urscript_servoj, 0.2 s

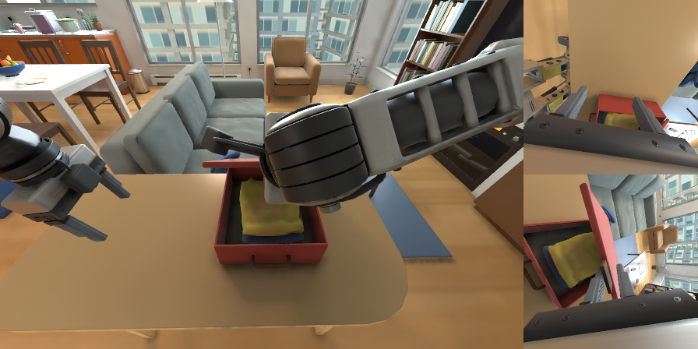R joints 105 21 -92 134 -127 97 20, 395 -18 311, 77 10 -64, 64 0 77, 22. L joints 77 83 -70 129 97 -86 -43, 335 287 232, 9 -17 -98, 100 1 9, 80. Torso joints 431. Base. Head 0 43. Camera 123 0 529, 73 0 -68, 0 -100 0
servoj([1.8253, 0.3670, -1.6075, 2.3448, -2.2096, 1.6905, 0.3486]) # right
rq_move(204) # right
servoj([1.3498, 1.4513, -1.2133, 2.2581, 1.6929, -1.5054, -0.7586]) # left
rq_move(69) # left
set_torso([0.431])
set_base([0.000, 0.000, 0.0000])
set_head([0.0011, 0.7510])

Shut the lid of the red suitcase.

servoj([1.7950, 0.3155, -1.6799, 2.4007, -2.2796, 1.7410, 0.4541]) # right
servoj([1.3484, 1.4517, -1.2144, 2.2584, 1.6913, -1.5032, -0.7590]) # left
set_base([0.000, 0.000, 0.0002])
